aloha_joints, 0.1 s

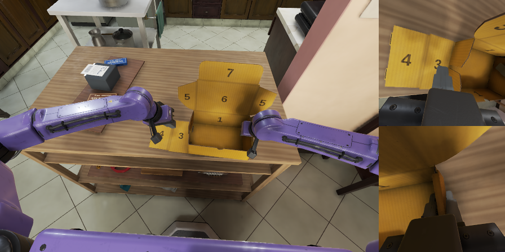R joints 80 58 79 118 -108 -77 97, 517 -208 856, 45 -1 -89, -7 -100 -3, 18. L joints 80 52 90 116 -90 -67 88, 502 92 913, 31 -37 -87, -2 -92 39, 0. Torso joints 749. Base. Head 3 55. Camera 121 5 1454, 57 3 -82, 6 -100 0
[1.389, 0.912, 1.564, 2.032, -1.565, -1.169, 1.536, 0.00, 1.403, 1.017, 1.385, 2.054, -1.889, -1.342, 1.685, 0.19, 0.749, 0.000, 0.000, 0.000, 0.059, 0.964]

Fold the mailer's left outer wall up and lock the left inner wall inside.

[1.262, 1.106, 1.640, 1.973, -1.333, -0.948, 1.145, 0.00, 1.408, 1.004, 1.380, 2.050, -1.886, -1.373, 1.701, 0.00, 0.748, 0.000, 0.000, 0.000, 0.058, 0.964]
